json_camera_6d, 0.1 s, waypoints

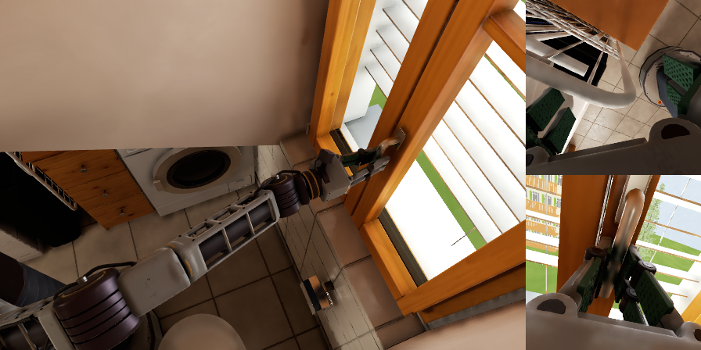R 251 -34 866, 93 -34 17, 38 83 -41, 15. L -984 -223 1293, 2 47 88, 92 35 -20, 112. Camera 2160, -2 -47 -88
{"right": {"position": [0.251, -0.034, 0.866], "rotation": [0.003, -0.444, -0.896, 0.380, 0.829, -0.410], "gripper": 0.015}, "left": {"position": [-0.984, -0.223, 1.293], "rotation": [0.400, -0.812, 0.425, 0.916, 0.346, -0.202], "gripper": 0.112}}

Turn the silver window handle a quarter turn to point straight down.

{"right": {"position": [0.255, -0.029, 0.864], "rotation": [-0.014, -0.483, -0.875, 0.371, 0.810, -0.453], "gripper": 0.001}, "left": {"position": [-0.982, -0.222, 1.292], "rotation": [0.400, -0.812, 0.424, 0.916, 0.346, -0.201], "gripper": 0.112}}
